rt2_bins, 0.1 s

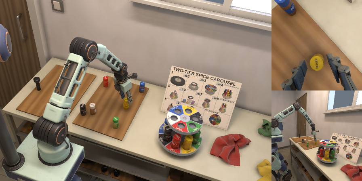R 599 -132 96, 20 -11 -97, -48 -88 0, 53. Base. Camera -556 -506 1302, 70 19 -68, 32 -94 6

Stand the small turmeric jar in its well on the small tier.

0 128 128 126 128 128 128 157 128 128 128
